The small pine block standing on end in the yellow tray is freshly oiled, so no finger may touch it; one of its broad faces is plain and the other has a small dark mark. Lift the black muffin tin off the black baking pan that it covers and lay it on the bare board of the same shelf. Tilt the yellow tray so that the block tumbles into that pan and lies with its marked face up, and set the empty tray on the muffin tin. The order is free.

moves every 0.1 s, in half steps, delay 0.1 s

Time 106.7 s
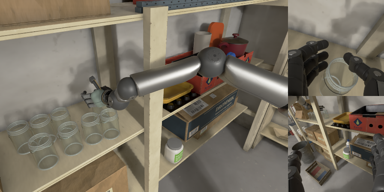C531 R711593457401516506508513599126t500425645i523574647m500574647r477574647e811623395 L440609428436532570567479571028t500523645i523478646m500478647r477478647e554558393

Le493478462
Le493482460
L502496498e495484462
Le495484460
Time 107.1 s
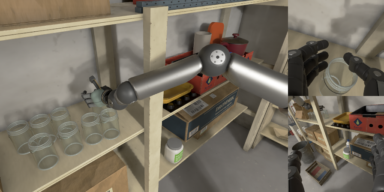C531 R711593457401516506508513599126t500425645i523574647m500574647r477574647e811623395 L440609428437532570568479571028t500523645i523478646m500478647r477478647e553553385

L502496498e493486460
Le493490460
L502496498e495492460
Le497496466
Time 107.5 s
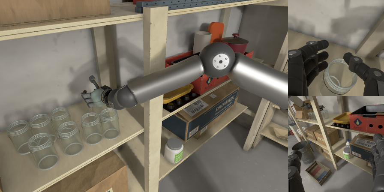C531 R711593457401516506508513599126t500425645i523574647m500574647r477574647e811623395 L440609428437532570568479571028t500523645i523478646m500478647r477478647e552550376

hold
hold
L502496498
hold
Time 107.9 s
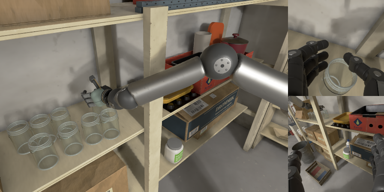C531 R711593457401516506508513599126t500425645i523574647m500574647r477574647e811623395 L440609428437532570568479571028t500523645i523478646m500478647r477478647e551549372

hold
L500492494500500502500
L496486490e500502508
L487480480500496502500e502502514
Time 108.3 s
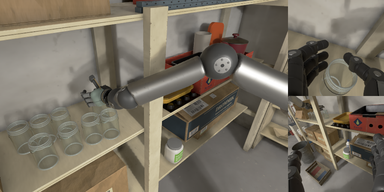C531 R711593457401516506508513599126t500425645i523574647m500574647r477574647e811623395 L440608428436532570568480571028t500523645i523478646m500478647r477478647e552549372

L473480465500490502500e499506516
L456484450502480504500e499512522
L444492440502472504500e497520530
L438494434504468504500e493528530
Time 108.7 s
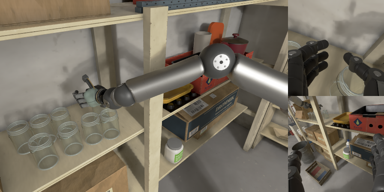C531 R711593457401516506508513599126t500425645i523574647m500574647r477574647e811623395 L432604420429530563560481577028t500523645i523478646m500478647r477478647e552550375

L436494432504468504500e493534528
L438494434504468504500e491534516
L442494440502470504500
L458494453502478504500
